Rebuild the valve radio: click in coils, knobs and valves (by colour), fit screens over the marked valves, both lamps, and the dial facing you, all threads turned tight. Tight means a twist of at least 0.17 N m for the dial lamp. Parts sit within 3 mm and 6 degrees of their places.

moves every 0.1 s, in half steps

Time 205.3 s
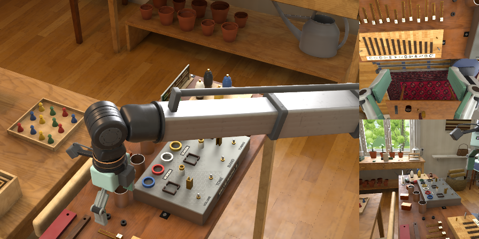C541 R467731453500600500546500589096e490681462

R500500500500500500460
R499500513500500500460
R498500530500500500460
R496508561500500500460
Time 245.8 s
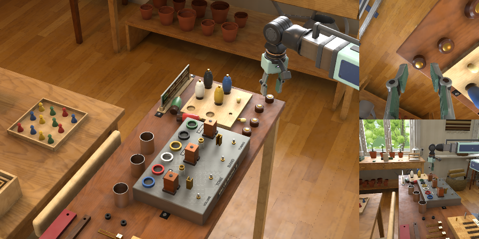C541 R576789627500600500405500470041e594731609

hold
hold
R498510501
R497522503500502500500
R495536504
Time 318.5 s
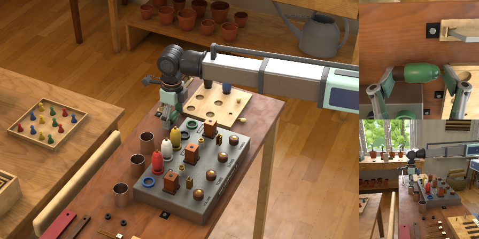C541 R495795596500600500545500589080e518737587

R499520488
R499512496
hold
hold
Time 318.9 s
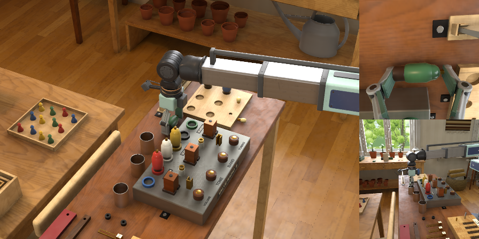C541 R494798594500600500546500589080e518739586

hold
R500500500500500500510
hold
hold
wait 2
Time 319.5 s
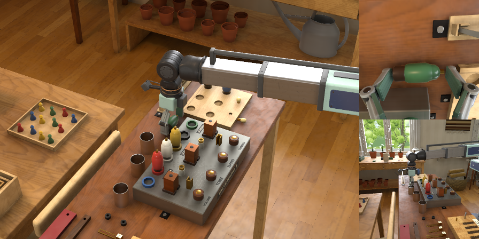C541 R494798594500600500546500589090e518739586

hold
R500490500
R500472500
R500452500496506501500
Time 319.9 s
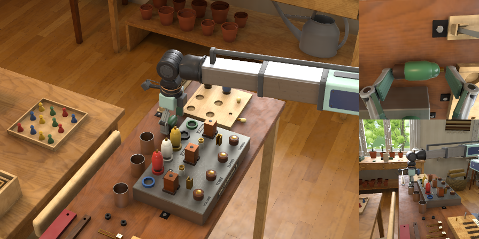C541 R494796594500600500546500589090e518738586

R500438500491516505500
R500442500483530507500
R500456500474544509500
R498472499467554509500
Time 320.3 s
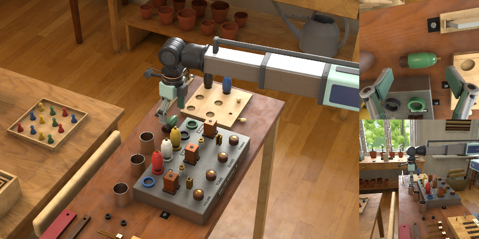C541 R494787594496600493558508581090e520730590

R497480497461560509500
R499486496460562505460
R499486498457562503460
R499488498456560500460
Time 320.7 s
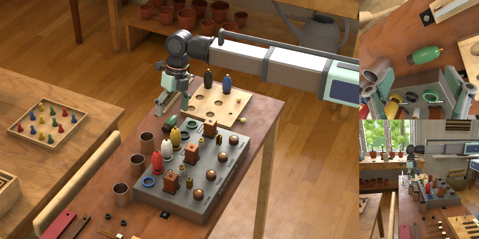C541 R494784594487596474580525554080e524730598

R498486499454560498462
R498486499453558494500
R498486501452556490500
R499488502451554489500
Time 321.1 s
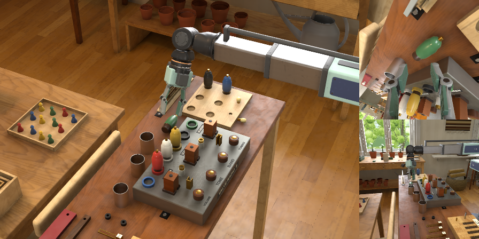C541 R494782593477587456593532517042e529732607

R499492504449552487500
R500498506448550483500
R500504506445548482500
R500508506447544479500
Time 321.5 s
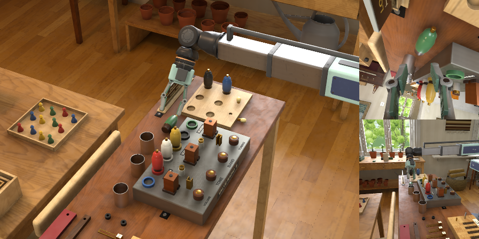C541 R494782594470574440595524481042e532738615

R499512504449540479500
R501514502455534479500
R499516502464526483500
R501514502476516488500
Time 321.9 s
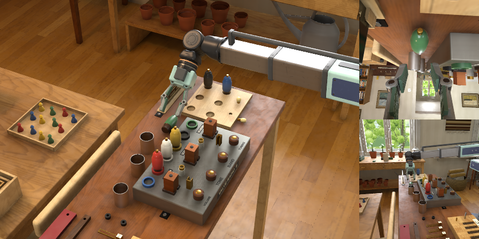C541 R493783595464561429590505458042e535746622

hold
hold
R500500500498502501500
hold
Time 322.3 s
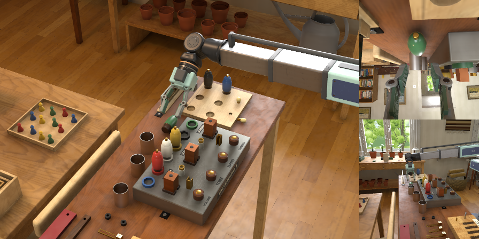C541 R493785595463558427589500454042e535749623

hold
R499524498
R498546499500498500500
R498560499
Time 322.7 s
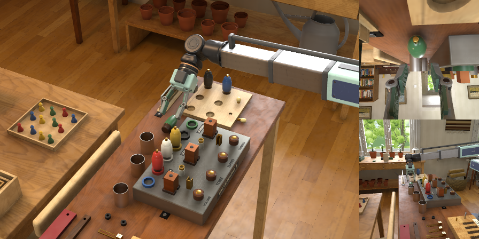C541 R493787595462557427589500454042e536751623

R496556501
R498540501
R500526500
hold
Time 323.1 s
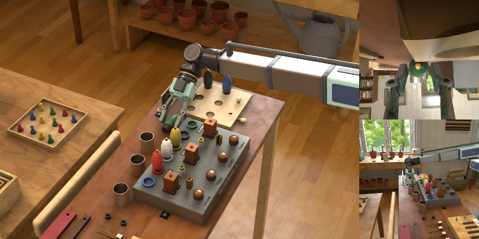C541 R493795595463557427589500455042e535758623

hold
hold
R500500500500500500460
R500500500500500500460
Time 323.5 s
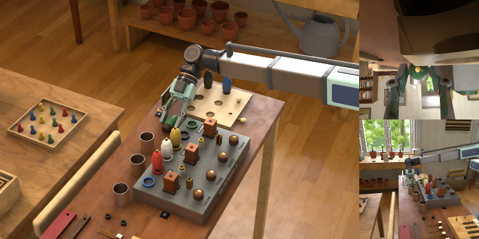C541 R493795595463557427589500455034e535759623

R500500500500500500460
hold
hold
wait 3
R500482500503500497500
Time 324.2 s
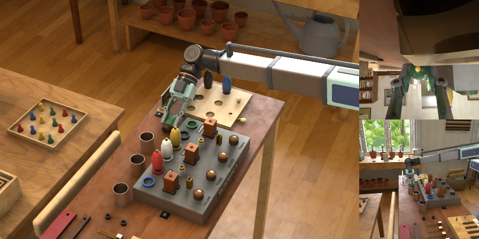C541 R493795595463557427589500455030e535759623

R500464500509502493500
R502446499520502484500
R506440498532504474500
R508444498542504466500
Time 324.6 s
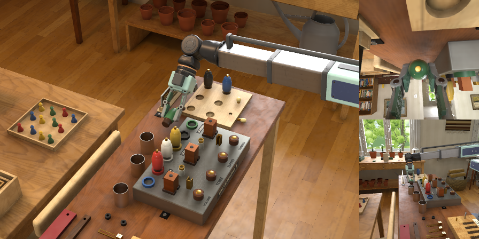C541 R493788595468569435588497453030e534748620

R509448495549506460500
R509454495553506458500
R511458493557506457500
R514462492557506457500
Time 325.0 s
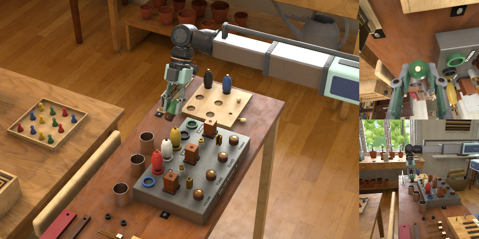C541 R495780594485590459585491449030e527731608

R516464489557508459500
R517468487557508459500
R520470484558508461500
R523476479558508461500
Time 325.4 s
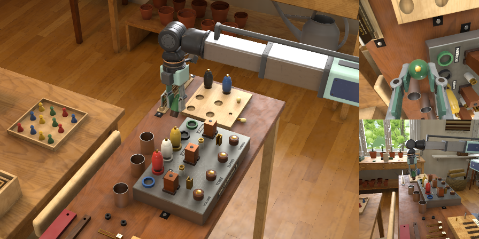C541 R498775592505599490581490442030e519721591

R527480476560508463500
R529486471560508463500
R531488469560508463500
R534492464557508466500
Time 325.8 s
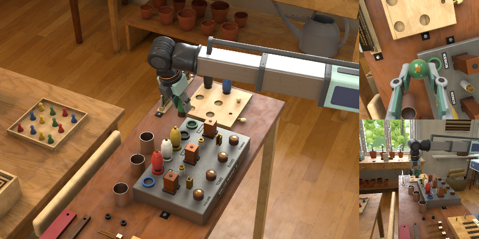C541 R503773587526594522576494436030e513720571

R537494461552508471500
R534502459540506479500
R530508465527504484500
R518510476514502492500
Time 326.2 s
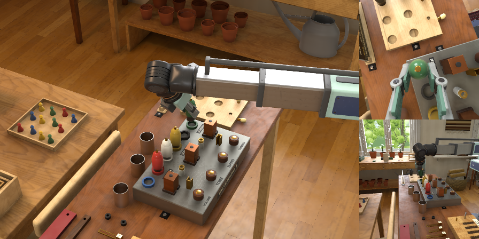C541 R508773581538583541574500433030e512726555

hold
hold
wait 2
R501506502
R499514502
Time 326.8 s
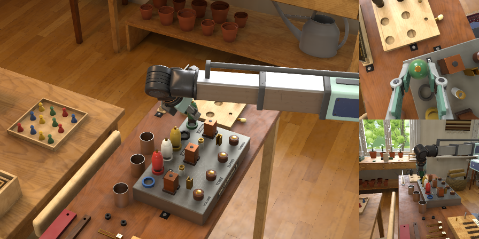C541 R509774580538582542574500432030e512727553

R499518502
R499518502
R500518500
R500522500
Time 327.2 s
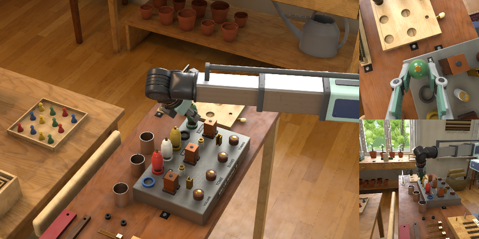C541 R509776580538582542574500432030e512730553

R500524500
R501526502
R502522501
R503526503
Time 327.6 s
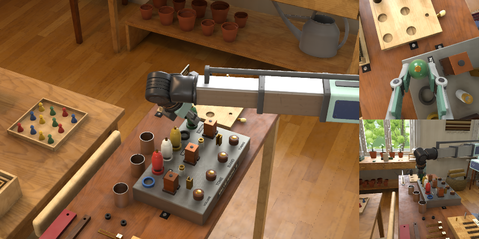C541 R509778580538582543574501432030e511732553

hold
R503524503
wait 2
R502514501
R501504502498500499510
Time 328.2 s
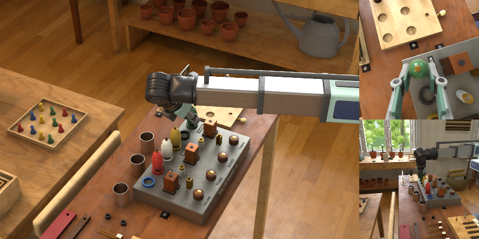C541 R509779580538582543574501432030e511732553

R501502502
hold
R502496501498500501500
R500494500
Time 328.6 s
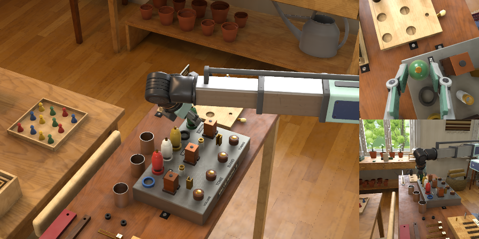C541 R509779580539582542574500432040e511732553

R500480500
R499458498
R499430498
R501414504
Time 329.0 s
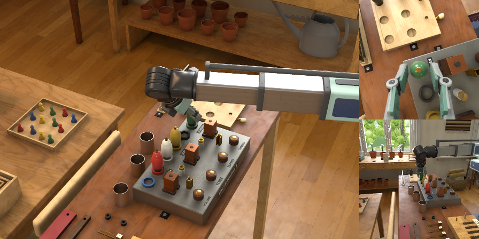C541 R509774580539582542574500432040e512727554

R509416533497500503500
R519432567493500506500
R528458602487500512500
R532482622480500518500
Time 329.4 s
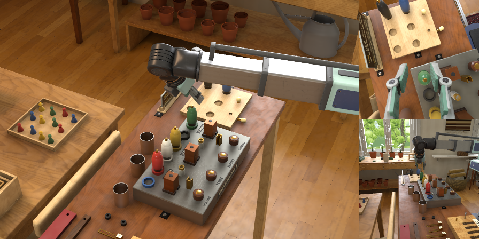C541 R511762589536585539574500432040e515716562

R534498630474500526500
R535508634469500529500
R534510632465500532500
R534512632464500535500
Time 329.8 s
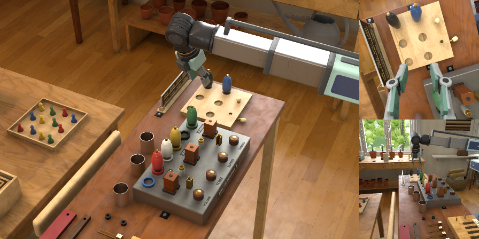C541 R516762610523594524574499432040e527711587

R534514632466500534500
R534518632469500531500
R533526626474500526500
R529534612481500520500
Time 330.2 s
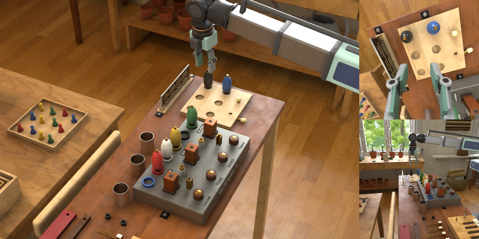C541 R522765631506600506574500432040e540711615

R523540585487500512500
R515542554
R507532527
hold
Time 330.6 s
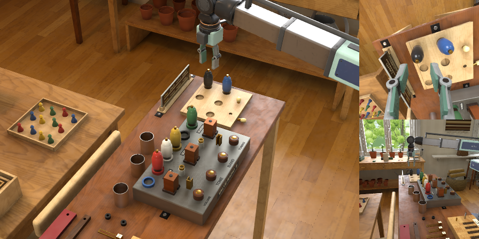C541 R525771642500600500574500432040e545716628

hold
hold
R499520502
R497544503501500502500
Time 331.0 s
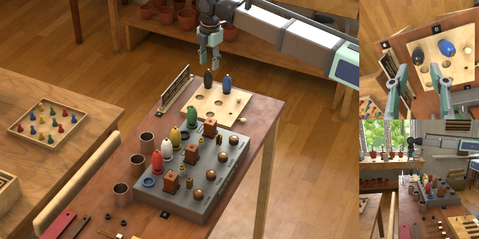C541 R525772643500600500574500432040e545717628

R497568503
R498580501
R500576500
R500564500
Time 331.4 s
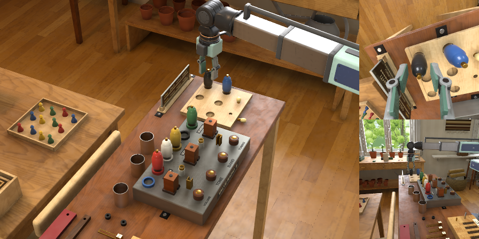C541 R525784643500600500574500432040e545727628

R500542500
R500526500
hold
hold
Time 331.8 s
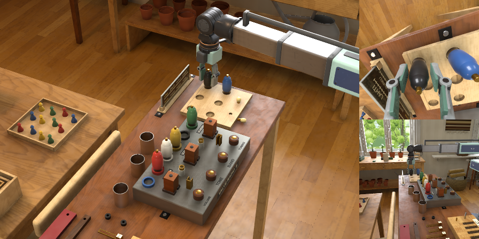C541 R525790643499600500574500432040e545732628

hold
R500500500500500500460
hold
hold
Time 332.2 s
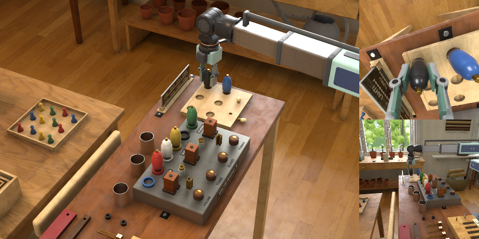C541 R525790643499600500574500432031e545732628

hold
hold
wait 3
R500480500
R499458498
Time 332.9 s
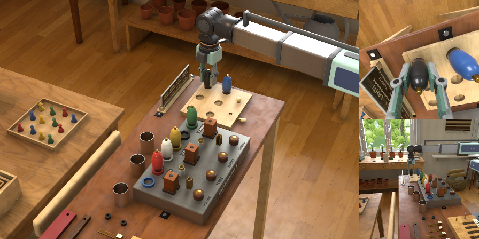C541 R525789643499600500574500432030e545732628

R498424492
R495400481
R489388461
R483386438
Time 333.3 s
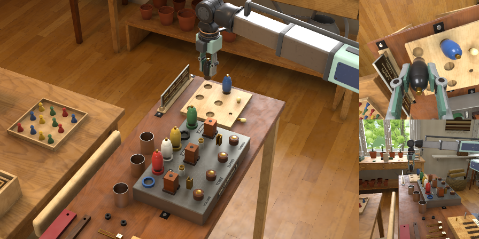C541 R524775641499600500574501432030e544720626

R476402411
R470420392
R466442377
R464456369
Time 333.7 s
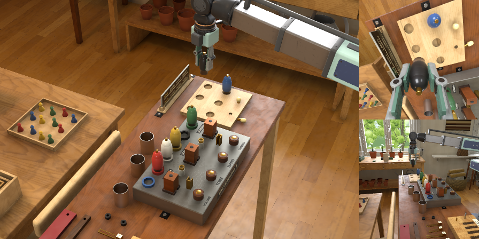C541 R519761625500600500574501432030e541708612

R461464366
R462468363
R462470363
R463472365
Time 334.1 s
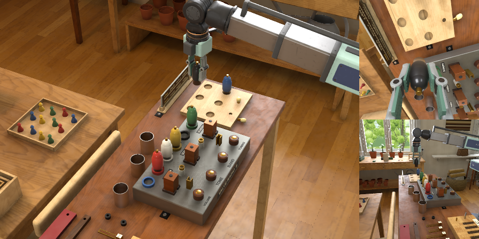C541 R513755603500600501574501432030e536703593

R460478364
R461492366
R463522373
R469554388
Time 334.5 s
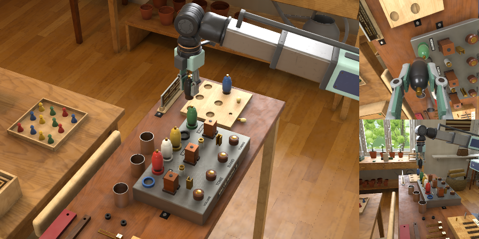C541 R507753581500600501574501432030e531701574

R477586415
R485600444
R492592471
R496574487
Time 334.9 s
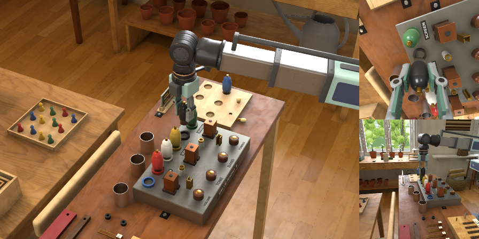C541 R504768570500600500574500432030e528714564

R499544496
hold
R500506500
hold
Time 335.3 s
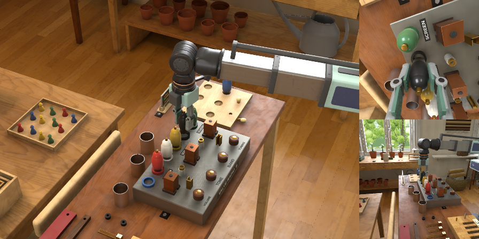C541 R504773569499600500574500432030e528718564

hold
R501506502
R499512502498500499500
R499516502
R498516501
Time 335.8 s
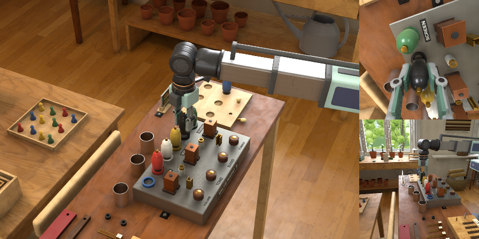C541 R504775569500600499574500432030e528720565

R500518500
R500522500
R500526500
R500526500
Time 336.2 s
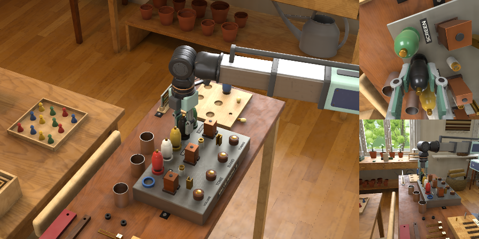C541 R504778569500600499574499432030e528723565

R502522499
R500526500
R500528500
hold
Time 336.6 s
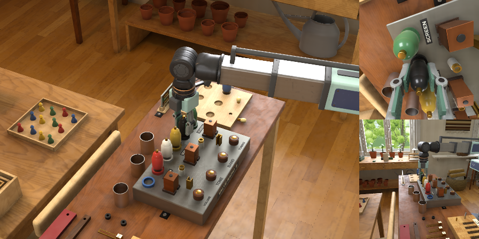C541 R504779569499600499574500432030e528723565

hold
R500514500
R500504500499500498510
R500502500
hold
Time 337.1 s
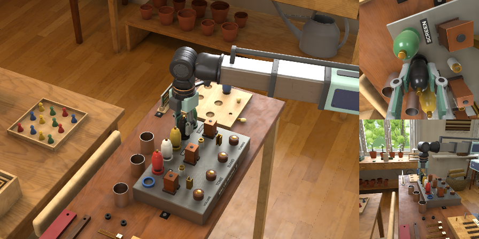C541 R504779569500600499574500432032e528723564

hold
R500494500
R500480500
R500460500
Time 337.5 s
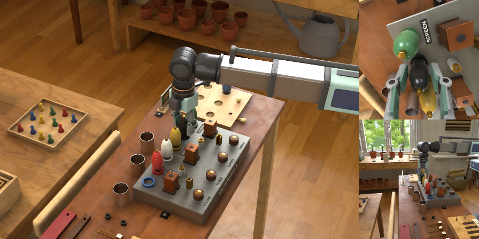C541 R504778569500600499574499432040e528723565

R500434500
R504418505
R516420529
R532434557
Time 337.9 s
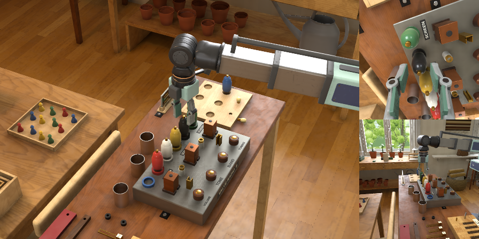C541 R504767570500600499574499432040e528713565

R551458588
R561480608
R567496616
R568504620
